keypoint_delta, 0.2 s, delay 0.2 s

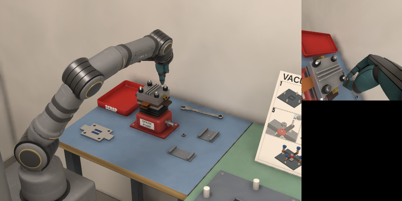R 12 826 1491, 0 100 0, 20 0 98, 3, tips 13 29 104, 13 50 105, 6 38 53. Camera 1847, -2 52 85, 100 4 0

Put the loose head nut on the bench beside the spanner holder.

R466519420502499504500499495t501510497i501491497m500500500
